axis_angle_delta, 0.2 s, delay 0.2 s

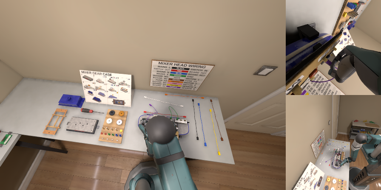R 27 529 119, 50 84 -22, -86 48 -16, 0, tips 18 40 107, 19 51 108, 7 45 63. Base. Head 82 58. Camera -50 238 931, 7 52 -85, 99 -14 0

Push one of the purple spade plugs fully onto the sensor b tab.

position: 0.1 0.0 0.3; rotation: -0.47 -0.79 -0.39 0.2; thumb: 0.5 2.7 -2.2; index: 0.6 -2.4 -2.3; middle: 0.0 0.0 0.0
base: 0.0 0.0 0.0
